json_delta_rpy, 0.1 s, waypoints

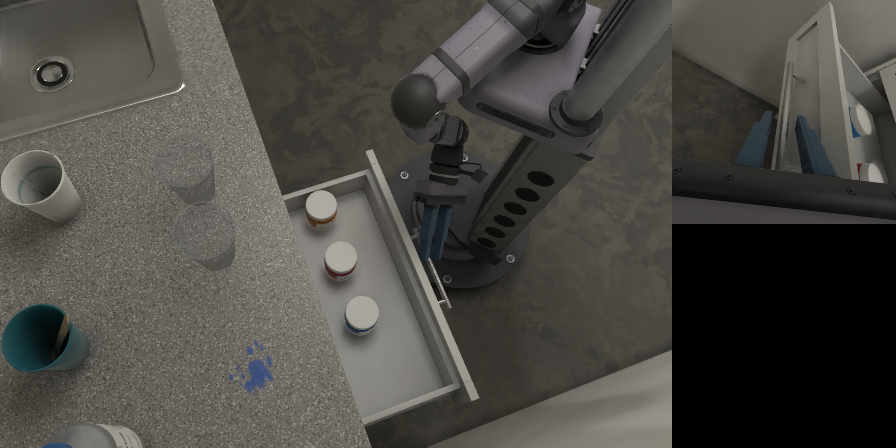R 51 336 43, -25 80 -54, 57 57 59, 35. Camera 110 804 1254, 13 -34 -93, -90 -43 3

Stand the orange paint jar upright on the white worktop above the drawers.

{"arm": {"position": {"x": 1.5, "y": -20.1, "z": 30.4}, "rotation": {"roll": 2.3, "pitch": 4.5, "yaw": 3.6}}}
